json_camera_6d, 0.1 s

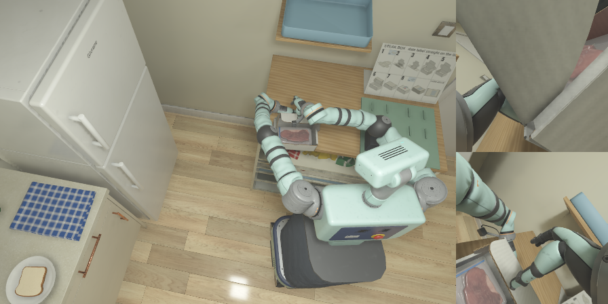R 308 -186 1330, 3 27 96, -25 -93 27, 78, tips 12 -7 104, 17 82 106, 3 85 105. L 335 -172 1557, 43 45 78, -89 9 44, 80, tips 13 7 104, 18 -86 105, 3 -86 105. Base. Camera 2250, -1 -44 -90
{"right": {"position": [0.308, -0.186, 1.330], "rotation": [-0.968, 0.250, -0.036, -0.250, -0.930, 0.271], "gripper": 0.078, "thumb": [0.012, -0.007, 0.104], "index": [0.017, 0.082, 0.106], "middle": [0.003, 0.085, 0.105]}, "left": {"position": [0.335, -0.172, 1.557], "rotation": [-0.126, 0.891, -0.436, -0.893, 0.089, 0.441], "gripper": 0.080, "thumb": [0.013, 0.007, 0.104], "index": [0.018, -0.086, 0.105], "middle": [0.003, -0.086, 0.105]}, "base": [0.000, 0.000, 0.000]}

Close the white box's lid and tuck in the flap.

{"right": {"position": [0.308, -0.178, 1.352], "rotation": [-0.968, 0.245, -0.052, -0.249, -0.919, 0.305], "gripper": 0.079, "thumb": [0.012, -0.006, 0.104], "index": [0.018, 0.086, 0.105], "middle": [0.003, 0.086, 0.105]}, "left": {"position": [0.335, -0.172, 1.558], "rotation": [-0.126, 0.891, -0.436, -0.893, 0.089, 0.441], "gripper": 0.080, "thumb": [0.013, 0.006, 0.104], "index": [0.018, -0.085, 0.105], "middle": [0.003, -0.086, 0.105]}, "base": [0.000, 0.000, 0.000]}
